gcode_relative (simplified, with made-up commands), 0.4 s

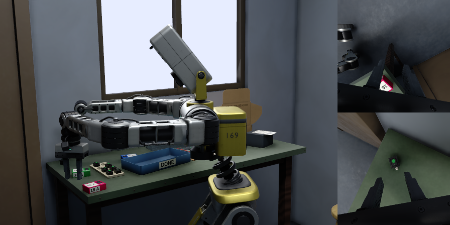R 635 -412 89, 34 -8 -94, -34 -94 -4, 44. L 518 88 102, 0 0 -100, 96 -26 0, 36. Base. Camera 213 1512 557, -3 -99 -16, -100 4 -3

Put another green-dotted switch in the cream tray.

T1 G91 G1 X27.0 Y-13.3 Z-27.0 A-2.7 B-1.7 C4.8 S43.9
